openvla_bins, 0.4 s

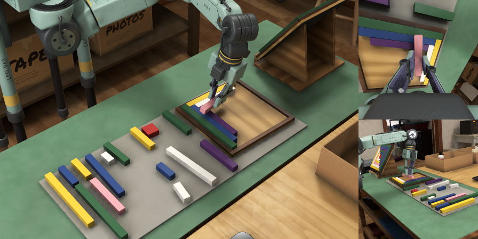R 104 -64 1429, -17 63 75, -72 -60 34, 17. Base. Camera 1769, 0 -75 -66

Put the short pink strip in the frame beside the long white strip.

143 114 150 131 148 150 24 128 128 128
